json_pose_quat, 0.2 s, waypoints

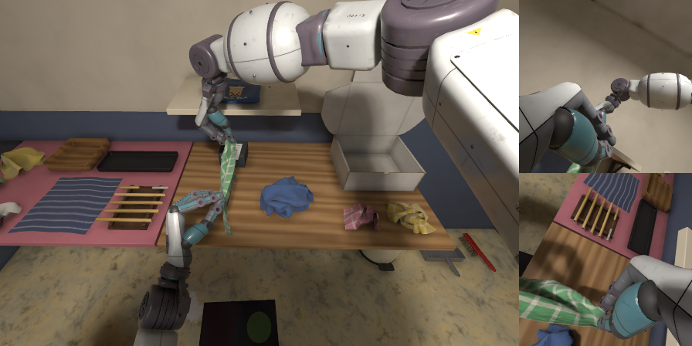R 784 99 1071, -1 -52 -85, 26 82 -51, 0, tips 20 50 154, 30 64 155, 6 61 155. L 537 104 1068, 70 -70 9, -51 -59 -63, 0, tips 18 -50 153, 31 -61 154, 5 -63 155. Base. Head 0 43. Camera 165 0 1504, 73 0 -68, 0 -100 0
{"right": {"position": [0.784, 0.099, 1.071], "rotation": [0.034, 0.128, 0.954, -0.270], "gripper": 0.000, "thumb": [0.020, 0.050, 0.154], "index": [0.030, 0.064, 0.155], "middle": [0.006, 0.061, 0.155]}, "left": {"position": [0.537, 0.104, 1.068], "rotation": [0.036, 0.500, -0.453, 0.737], "gripper": 0.000, "thumb": [0.018, -0.050, 0.153], "index": [0.031, -0.061, 0.154], "middle": [0.005, -0.063, 0.155]}, "base": [0.000, 0.000, 0.000], "head": [-0.001, 0.752]}

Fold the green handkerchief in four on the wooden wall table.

{"right": {"thumb": [0.023, 0.067, 0.148], "index": [0.029, 0.053, 0.151], "middle": [0.006, 0.056, 0.152]}, "left": {"thumb": [0.023, -0.066, 0.148], "index": [0.029, -0.051, 0.151], "middle": [0.006, -0.056, 0.152]}, "head": [-0.003, 0.752]}
